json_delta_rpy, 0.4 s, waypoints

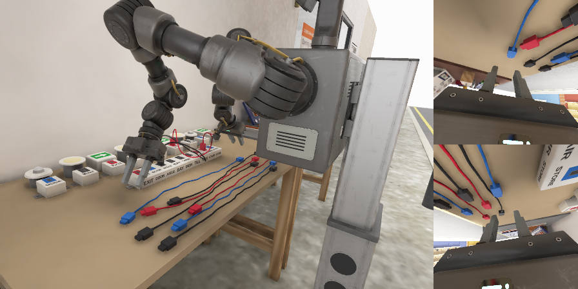R 402 -214 94, 0 -66 -75, 100 0 0, 34. L 401 356 94, -20 62 -76, -96 -29 1, 34. Base. Camera -130 756 400, 53 -80 -28, -82 -57 7

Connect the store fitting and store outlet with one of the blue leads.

{"right": {"position": {"x": -7.7, "y": -1.5, "z": -24.3}, "rotation": {"roll": -5.3, "pitch": -0.1, "yaw": 0.6}}, "left": {"position": {"x": -17.3, "y": 24.4, "z": -25.0}, "rotation": {"roll": 5.2, "pitch": 0.7, "yaw": 1.1}}, "base": {"forward": 0.1, "left": 0.0, "turn_left": 0.0}}
